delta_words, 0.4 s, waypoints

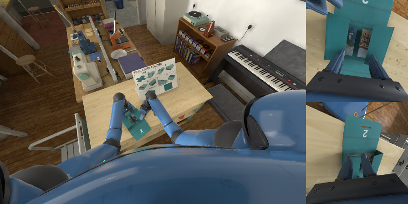R -86 793 311, -34 89 -31, -46 -44 -77, 26. L -206 814 344, 11 98 -14, -77 0 -64, 66. Base. Camera 876, 0 87 50, 100 0 0

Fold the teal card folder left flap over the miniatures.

R right 28 down 9 near 43 tipaway 18 ccw 26 tipright 2 open 1 L down 1 tipaway 0 B501500500
